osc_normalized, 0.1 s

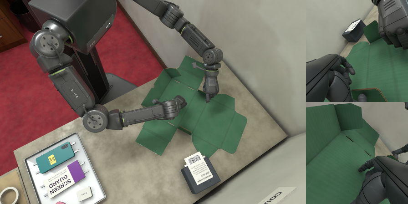R 533 -32 11, 1 1 -100, 16 99 1, 61, tips 13 -12 103, 13 88 104, 6 36 62, -9 33 55, -18 33 50. L 643 68 58, 9 -11 -99, -51 85 -14, 28, tips 13 -11 91, 13 -67 92, 5 -37 63, -8 -33 55, -18 -33 50. Base. Camera 597 -437 950, -17 36 -92, 88 48 3

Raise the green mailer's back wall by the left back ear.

[0.000, 0.000, 0.000, 0.000, 0.000, 0.000, -0.14, 0.000, 0.000, 0.000, 0.000, 0.000, 0.000, 0.000, 0.000, 0.000, 0.000, 0.000, 0.000, 0.000, 0.000, 0.000, 0.003, 0.030, -0.012, 0.055, -0.051, -0.073, 0.68, 0.002, -0.009, 0.000, 0.002, 0.019, 0.000, 0.000, 0.000, 0.000, 0.000, 0.000, 0.000, 0.000, 0.000, 0.000, 0.000, 0.000, 0.000]
